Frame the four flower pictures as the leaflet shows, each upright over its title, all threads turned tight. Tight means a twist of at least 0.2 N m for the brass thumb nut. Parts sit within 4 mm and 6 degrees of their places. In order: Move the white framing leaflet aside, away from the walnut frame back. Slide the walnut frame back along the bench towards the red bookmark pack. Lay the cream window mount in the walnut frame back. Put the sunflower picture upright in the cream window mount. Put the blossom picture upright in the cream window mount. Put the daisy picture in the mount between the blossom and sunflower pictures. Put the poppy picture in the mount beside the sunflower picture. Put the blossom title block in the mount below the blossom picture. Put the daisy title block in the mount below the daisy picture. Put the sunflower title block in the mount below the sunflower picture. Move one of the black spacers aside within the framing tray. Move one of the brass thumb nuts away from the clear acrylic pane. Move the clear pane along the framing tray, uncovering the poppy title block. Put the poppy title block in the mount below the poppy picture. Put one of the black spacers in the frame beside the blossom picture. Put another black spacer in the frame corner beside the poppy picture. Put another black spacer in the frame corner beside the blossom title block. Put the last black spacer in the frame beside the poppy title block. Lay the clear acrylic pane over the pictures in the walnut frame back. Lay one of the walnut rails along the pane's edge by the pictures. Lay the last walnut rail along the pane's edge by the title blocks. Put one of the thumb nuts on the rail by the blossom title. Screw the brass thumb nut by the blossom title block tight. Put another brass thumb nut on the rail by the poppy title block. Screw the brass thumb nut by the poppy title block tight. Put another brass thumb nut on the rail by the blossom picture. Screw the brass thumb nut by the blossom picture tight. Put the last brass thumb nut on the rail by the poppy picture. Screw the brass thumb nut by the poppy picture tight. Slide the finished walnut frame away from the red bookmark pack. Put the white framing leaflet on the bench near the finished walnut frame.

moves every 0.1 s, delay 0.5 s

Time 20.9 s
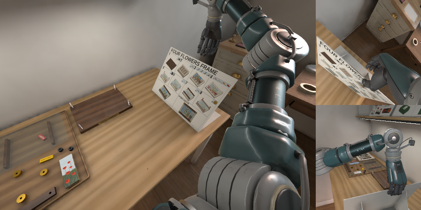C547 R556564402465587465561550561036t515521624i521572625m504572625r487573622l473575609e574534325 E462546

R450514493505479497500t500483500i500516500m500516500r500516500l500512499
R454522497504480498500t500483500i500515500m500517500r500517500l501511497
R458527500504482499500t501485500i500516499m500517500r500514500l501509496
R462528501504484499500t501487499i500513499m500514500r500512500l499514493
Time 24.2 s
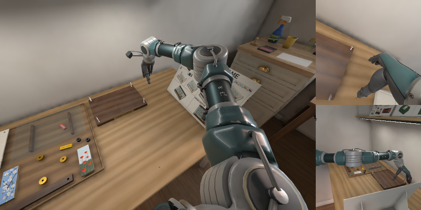C547 R485611412507597477470524592096t515488623i521606624m504606626r487607622l472603603e542547337 E462546

B502504515
hold
hold
hold
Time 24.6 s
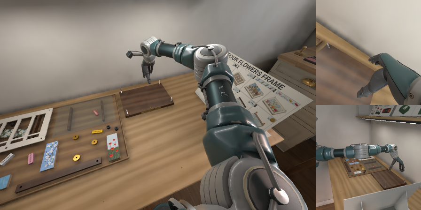C547 R486611412508597477470525592096t515488623i521606624m504606626r487607622l472603603e546547337 E462546

hold
hold
hold
hold
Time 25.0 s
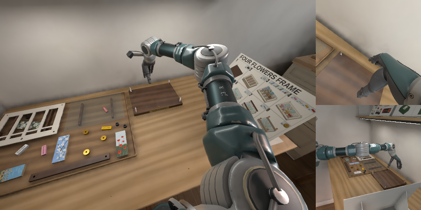C547 R486611412508597477471524592096t515488623i521606624m504606626r487607622l472603603e543547337 E462546

hold
R504502498
R508506498500501500500
R507508498
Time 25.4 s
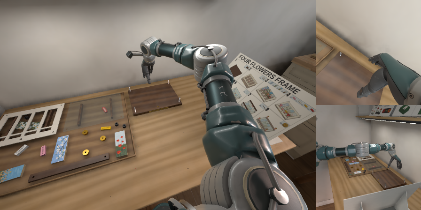C547 R485611412508597477470524592096t515488623i521606624m504606626r487607622l472603603e543547337 E462546

R503508499
R500505499
R500501498
hold
hold
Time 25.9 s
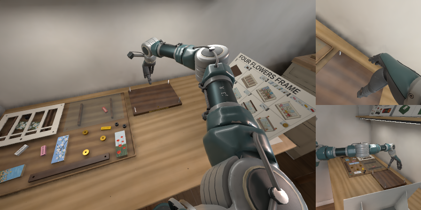C547 R487612412507597477471524593096t515488623i521606624m504606626r487607622l472603603e544548337 E462546

hold
hold
hold
R501498499
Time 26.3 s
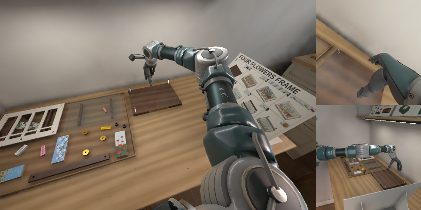C547 R488615412507597477471525593096t515488623i521606624m504606626r487607622l472603603e544549337 E462546

hold
hold
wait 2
R500510497
R500520497
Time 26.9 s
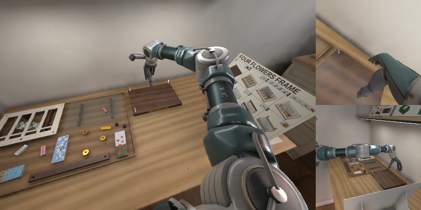C547 R488615412507597477471525593096t515488623i521606624m504606626r487607622l472603603e544549337 E462546

R501526498501500500500
R501524498
R501522496
R501518494
R502511490
R505505484e513497498
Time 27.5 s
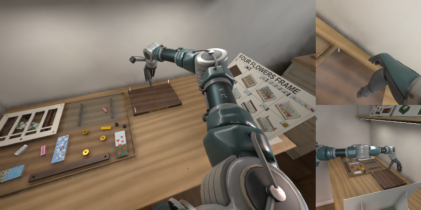C547 R488619412507597477471525593096t515488623i521606624m504606626r487607622l472603603e544551337 E462546

R509500474500500501500e524492497
R512500464m500498500
R514500458i500495502m500496501r501497500
R514500458i500494502m500495501
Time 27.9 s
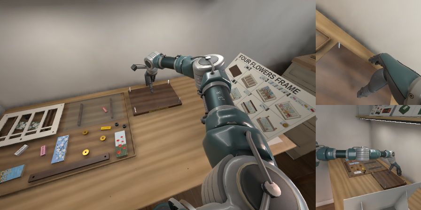C547 R489628412507597477471524593096t515488623i521606624m504606626r487607622l472603603e544555337 E462546

R514500458m500494501r500496500
R513500458i500493503m500494501
R513500458i500492503m500493501r500497501
R513500460
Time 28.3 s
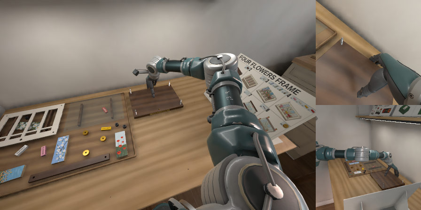C547 R492631402506597478471523593096t515488623i521610623m504610625r487609621l472603603e555553335 E462546

R510500467i500492503r500497501
R507500476i500492503m500494501r500498501
R503498490
R499493501i500492502r500499501e495495502
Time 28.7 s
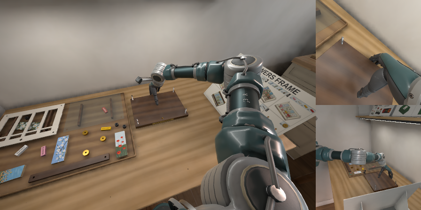C547 R497631386506597479471522593096t515488623i521609623m504609625r487608621l472603603e568552330 E462546

R498481506r500501500
R498469505
R499463502i500503499m500503499
R499462500i500506498m500504499
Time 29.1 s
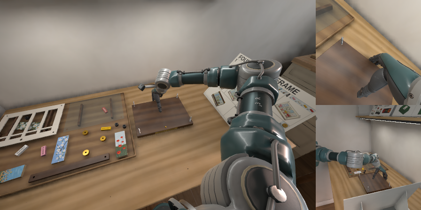C547 R501630375506598479471522593096t515488623i521607624m504607625r488606621l472603603e577553326 E462546

R499475499i500506498r500501500
hold
hold
Ri500501500
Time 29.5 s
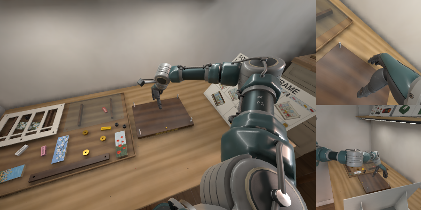C547 R501625376507597478471523593096t515488623i521599626m504602626r488606622l472603603e577550326 E462546

hold
hold
R500499499
hold
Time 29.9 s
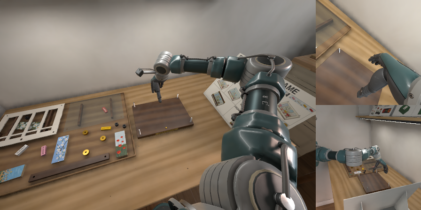C547 R501613376507597478471523593096t515488623i521605624m504606625r487607622l472603603e578549325 E462546

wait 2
R493491496500497500500
R484483493501494500500
R470480489502488500500
R457483484503482501500e480489510
R447487481503478502500
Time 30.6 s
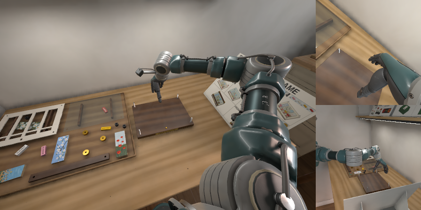C547 R501613377507597477471524593096t515488623i521606624m504606625r487607622l472603603e578549325 E462546

R443490479503476502500
R441495478503475502500
R440497478503475503500e460496513
R440499478502475504500e459496511
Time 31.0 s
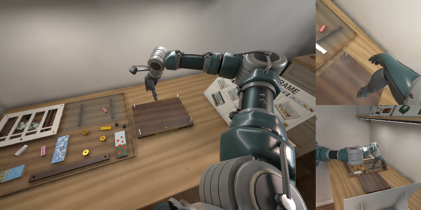C547 R491607374509598480459522589096t515488623i521606624m504606625r487607622l472603603e574547327 E462546

R441499479502475504500
R445499480502476504500
R451499482502479504500
R460500485501483503500
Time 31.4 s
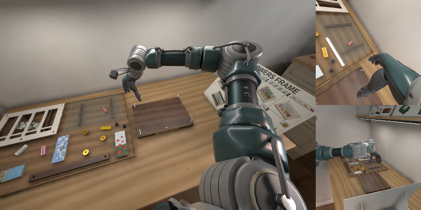C547 R470603367512598488433517572096t515488623i521606624m504606625r487607622l472603603e561543333 E462546

R469500488501487502500e475502501
R483499493501493502500
R494499497
hold
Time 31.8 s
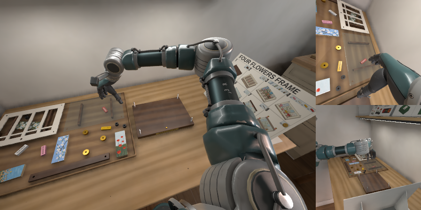C547 R443603358510599495409511540096t515488623i521606624m504606625r487607622l472603603e543542337 E462546

R501499499500500500500
hold
hold
hold
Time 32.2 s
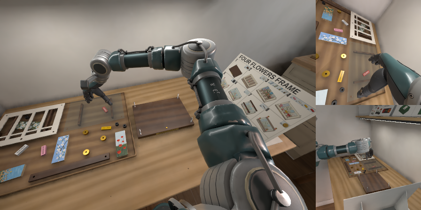C547 R432603354508600498404509525096t515488623i521606624m504606625r487607622l472603603e532543338 E462546

hold
Rr500491501l500499500
Ri501500500m501501500r500464497l501480506
Ri502500500m502501500r502438471l505450498
Rr502449451l506440470
Rm501500500r502475452l504463454
Rr501496474l501488464
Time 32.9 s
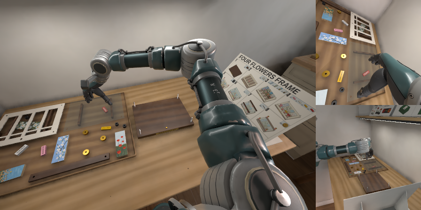C547 R432603354508600498403508525096t515488623i521606624m504606625r487607622l472603603e532544338 E462546

Rl500500484
Rl501500498
Rr500500499l501500498
B504505500
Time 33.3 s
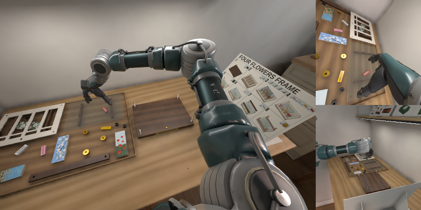C547 R432603354508600498404508525096t515488623i523606624m506607625r489544593l477550598e532544338 E462546

B511515499
Rl500501499 B520527498
B527536498
B533543499
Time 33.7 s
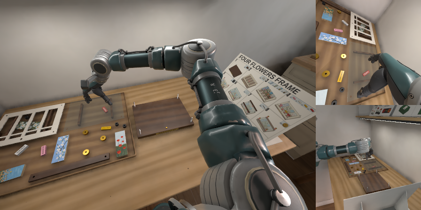C547 R432603354508600498404508525096t515488623i523606624m506607625r490540567l478538562e532544338 E462546

B536548498
B538551497
R501499498 B538551497
B536548498
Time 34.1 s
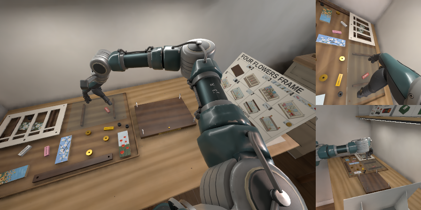C547 R431603354508600498403508525096t515488623i523606624m506607625r490540566l479538560e530544338 E462546

B532543498
B527536498
B521528498
B513518499
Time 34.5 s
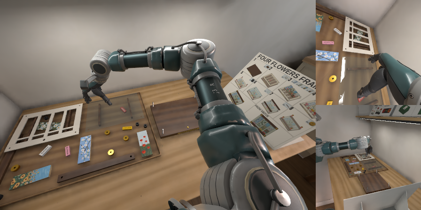C547 R431603354508600498404509525096t515488623i523606624m506607625r490540566l478539560e532544338 E462546

hold
hold
hold
hold
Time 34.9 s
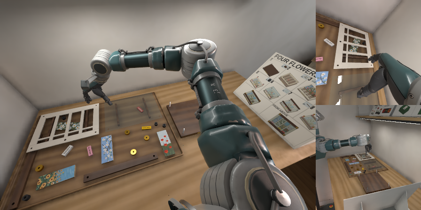C547 R432603354508600498404509525096t515488623i523606624m506607625r490540566l478539560e531544338 E462546

hold
hold
hold
hold
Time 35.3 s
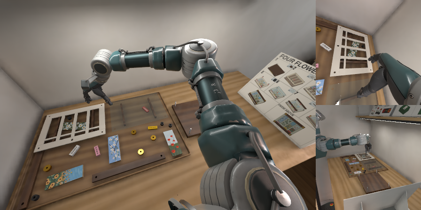C547 R432603354508600498404508525096t515488623i523606624m506607625r490540566l478539560e534544338 E462546

hold
R487499494500494501500t500508502i500492502m500496501
R472499489500488502500t500514501i500486501m500491500
R460500485501484502500t500516501i500485501m500488500
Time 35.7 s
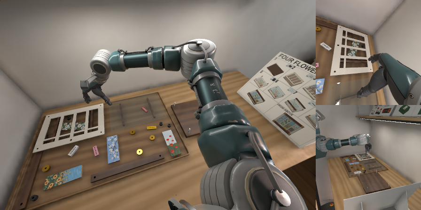C547 R432603354508600498404508525096t515488623i523606624m506607625r490540566l478539560e532544338 E462546

R455500483501482503500t500512500i500488500m500489500
R452501481500480503500t500512500i500488500m500488500e454513492
R451502481500479504500t500506500i500495500m500488500e448515489
R454505483500480504500t500505500i500495500m500489500
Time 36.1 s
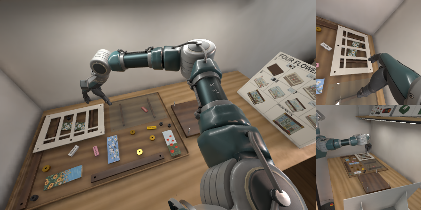C547 R431603354508600498403508524096t515488623i523606624m506606625r490540566l478539560e531544338 E462546

R462510486500483503500t500504500i500497500m500495500
R474513490500489502500t500502500i500499500m500499500
R485512493500494502500t500509499i500495499m500496499r500500498l501500498
R494508496501497501500t500501500i500499500m500499500r500500499l500500499
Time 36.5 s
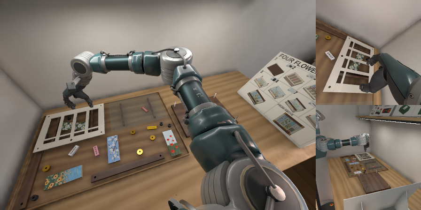C547 R414603348505600500400505499069t515506624i523587625m506592625r490540566l478539560e514549336 E462546

Rt500509499i500495500m500494499r500500499l500500498
Rt500497500i500501500m500501500r500500501l500500501
R501499499500500500500
hold
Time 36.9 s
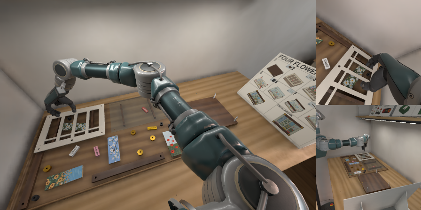C547 R396608342501600500404501472052t515513624i523580625m506581625r490540566l478539560e496557330 E462546

R500501499t500502500i500497500m500497500
R500506499t500508500i500491500m500491500
R500512499t500503500i501500500m500500501
R501515499t500509499i500497500m500497500r500500498l500500498
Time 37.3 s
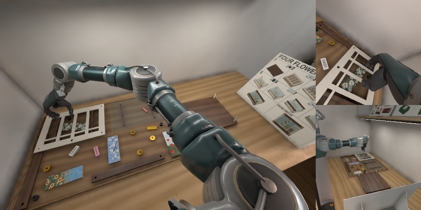C547 R393610341500600500405500469042t515520624i523577625m506577625r490540565l478539559e494559329 E462546

R501514499t500502500i500497500m500496500r500501500l501500500
R501514499500501500500t500503501r500500501
R501515498t500501501i500496500m500496500r500500501l500500501
R501515499t500505499i500498500m500497499
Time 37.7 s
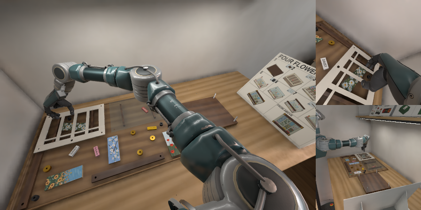C547 R393611341500600500405500469041t515519624i523575625m506575625r490540566l478539560e494559329 E462546

R500514499t501515496i499493499m500493498r500500497l500500498e495505498
R500509499t500501500i500500501m500499500r500500499l501500500
Rt500505499i500497499m500497499r500500499l500500499
Rt499492502i501502500m500503501r500500502l500500501
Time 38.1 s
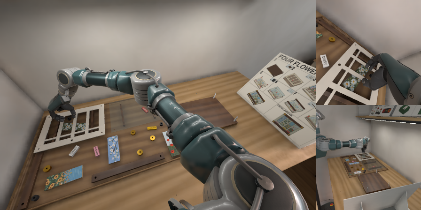C547 R394618341500600500405500469032t515523624i523571625m506571625r490540566l479539559e494563328 E462546

hold
Ri500502501r500500501
hold
hold
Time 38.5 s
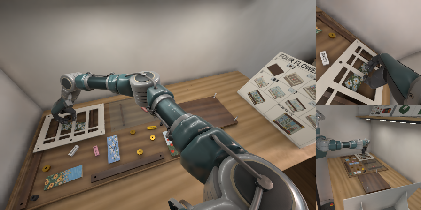C547 R394622342500600500405500469018t516533622i523566625m506565624r490540564l479539559e493564328 E462546

hold
hold
R501506498
R501513498
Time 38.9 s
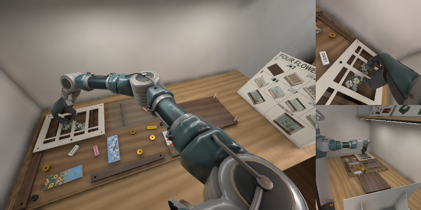C547 R394622342500600500405500469026t515526624i524568625m506568625r490540566l479539560e493564328 E462546

R500515499
R500512499
R500510498
R500509498
R500505498
hold
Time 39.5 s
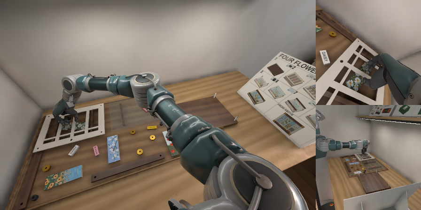C547 R394625342500600500405500469028t515525624i523568625m506568625r490540566l479539560e493566328 E462546

R501500499
hold
Rt500506500i500495500m500496500
hold
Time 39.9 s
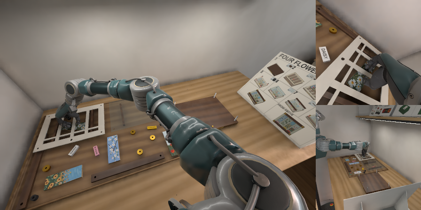C547 R394630341500600500405500469028t515525624i523568625m506568625r490540566l479539560e493569327 E462546

Rt500506500i500494500m500496500
Rt500504500i500494500m500496500
Rt500504500i500494500m500496500
Rt500504500i500499500m500496500
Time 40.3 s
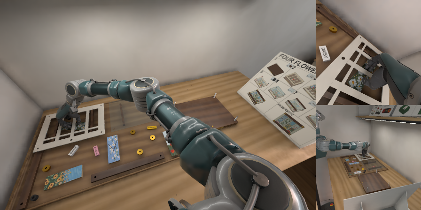C547 R394631342500600500405500469028t515525624i523568625m506568625r490540566l479539560e493569327 E462546

Rt500500499m500496500
Rt500500499m500498500
Rt500506498i500495498m500499499r500500499l500500499
Rt501509499i500494499m500499499r500500497l501500497
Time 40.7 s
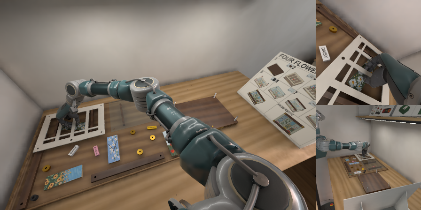C547 R394631342500600500405500469015t515532624i524561626m506563625r490540566l479539560e493569327 E462546

Rt501508499
Rm500498499r500500497l501500497
Rr500500497
Rl500501498
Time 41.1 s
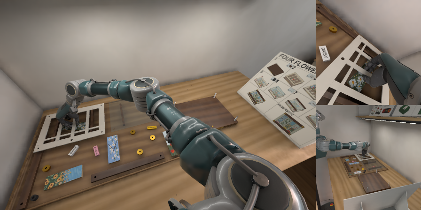C547 R394631342500600500405500469013t515533624i524561626m506560626r490540566l479539560e493569327 E462546

hold
R500494498r500501498l500501499
R500485498
R502475499
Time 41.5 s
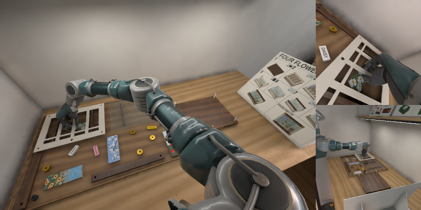C547 R394631342500600500405500470011t515534625i525559626m506560625r490540562l479539556e493569327 E462546

R505468500
R513466501e515482509
R526467503e525480515
R538473505e538483517
R546478506e545489516
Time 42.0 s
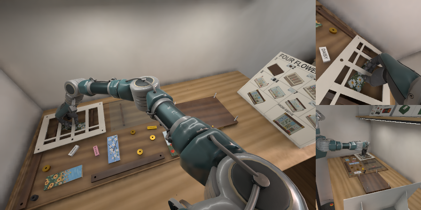C547 R394628341500600500405500469011t515534625i524559626m506561625r490541560l479540554e493568327 E462546

R551483507e550493513
R554489507499500499500e550496510
R555494507e553496506
R556498508
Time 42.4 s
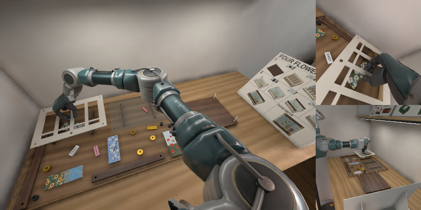C547 R400615343500600500405500469011t515534625i525559626m506561625r490541559l479540554e501560332 E462546

R556498508
R556499508500501499500
R556499508
R557500508e550499489
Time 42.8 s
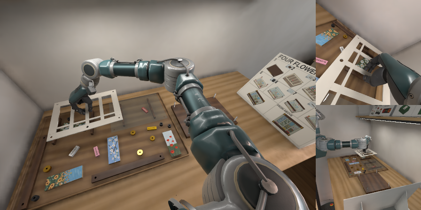C547 R421609346500600500405500470011t515534625i525559626m506561625r490541559l479540554e522557338 E462546

R557500508499500500500e548499486
R556499508e545499484
R556500508t502507498i498495498r499501499l500500499
R555499508
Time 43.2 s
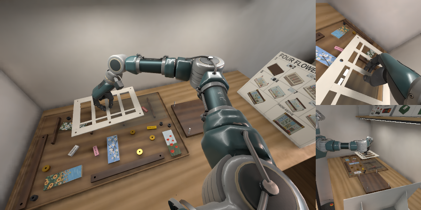C547 R445607350500600500405500470011t515534625i525559626m506561625r490541559l479540554e545556337 E462546

R555499508
R555499508
R556499508500501499500
R556499508
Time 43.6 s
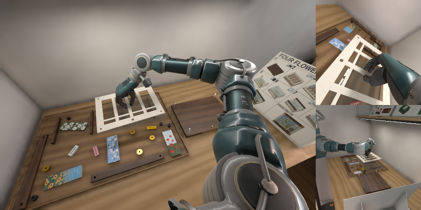C547 R469607354500600500404500471011t515534625i525559626m506561625r490541559l479540554e566556332 E462546

R556499508
R556499508
R556499509
R556499508
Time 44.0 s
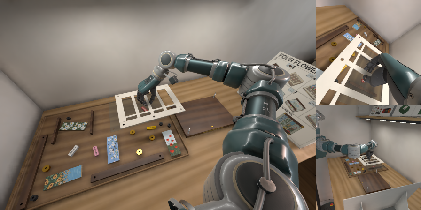C547 R493607358500600500404500471011t515534625i523559626m506560625r490541559l478540553e582556322 E462546

R556500508
R556502508
R555504508500501500500
R554507508
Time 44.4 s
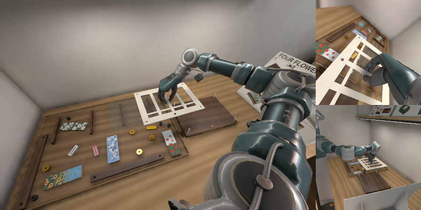C547 R517607362500600500404500471011t515534625i523559626m506560625r490541559l478540553e594555312 E462546

R549511507
R542515506
R528517504500500499500
R513518501
